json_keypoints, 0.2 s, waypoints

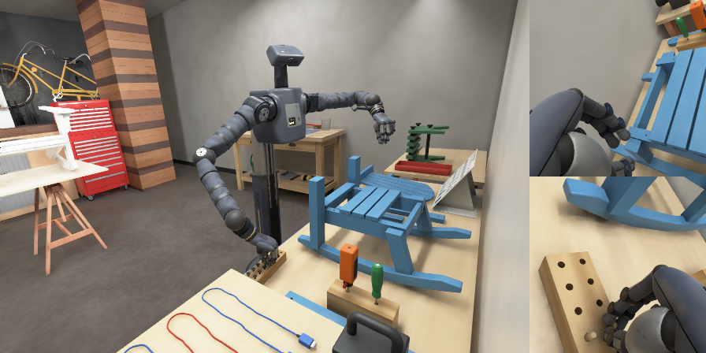R 327 -494 56, 0 0 -100, 69 72 0, 1, tips 15 38 125, 24 53 126, 6 54 125, -10 40 66, -22 39 59. L 517 138 421, 13 -12 -98, -71 68 -18, 16, tips 15 -31 124, 24 -62 125, 6 -62 125, -10 -40 66, -21 -39 60. Base. Camera 915 -1109 664, -65 70 -30, 75 66 -7
{"right": {"points": [326.7, -494.2, 176.2, 319.5, -501.9, 56.3, 333.9, -487.0, 56.2], "thumb": [14.9, 38.0, 124.5], "index": [23.9, 53.0, 126.0], "middle": [6.3, 54.3, 125.5], "ring": [-9.8, 40.3, 65.8], "little": [-21.6, 39.0, 59.5]}, "left": {"points": [500.9, 151.9, 539.0, 503.8, 149.8, 417.7, 529.5, 125.2, 424.2], "thumb": [15.4, -31.0, 124.0], "index": [23.8, -62.2, 125.3], "middle": [6.0, -62.0, 125.3], "ring": [-9.6, -40.1, 66.4], "little": [-21.4, -39.0, 59.7]}, "base": [0.0, 0.0, 0.000]}

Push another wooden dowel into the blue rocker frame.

{"right": {"points": [326.6, -494.3, 176.1, 319.7, -501.6, 56.1, 333.6, -487.2, 56.1], "thumb": [14.9, 40.0, 123.5], "index": [23.9, 52.0, 125.0], "middle": [6.3, 54.3, 124.5], "little": [-21.3, 39.1, 59.2]}, "left": {"points": [500.9, 151.9, 539.0, 503.7, 149.8, 417.7, 529.6, 125.1, 424.2], "thumb": [15.4, -30.5, 124.2], "index": [23.9, -62.4, 125.3], "middle": [6.0, -62.2, 125.4], "ring": [-9.7, -40.2, 66.6], "little": [-21.2, -39.0, 60.0]}}
